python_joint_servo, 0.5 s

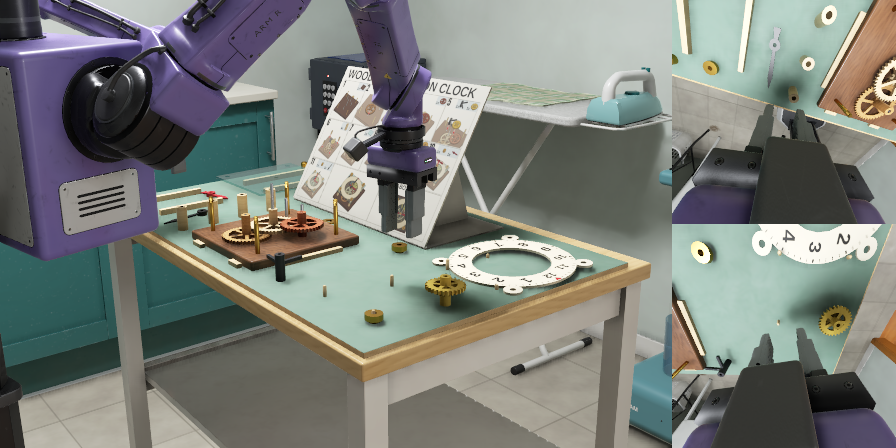R joints 147 30 12 110 -30 -55 40, 476 -283 108, 0 0 -100, 3 -100 0, 36. L joints 142 48 32 119 -45 -76 67, 440 240 131, 0 0 -100, -5 -100 0, 30. Torso joints 754. Base. Camera -486 -1072 501, 69 66 -30, 69 -73 -2
right.servo_j([2.561, 0.521, 0.207, 1.924, -0.523, -0.965, 0.702])
right.gripper.move(0.036)
left.servo_j([2.477, 0.843, 0.566, 2.079, -0.794, -1.318, 1.164])
left.gripper.move(0.030)
torso.move(0.754)
base.move(0.000, 0.000, 0.000)

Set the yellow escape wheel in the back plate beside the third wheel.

right.servo_j([2.633, 0.684, 0.019, 1.901, -0.604, -0.979, 0.534])
left.servo_j([2.476, 0.843, 0.565, 2.077, -0.794, -1.318, 1.163])
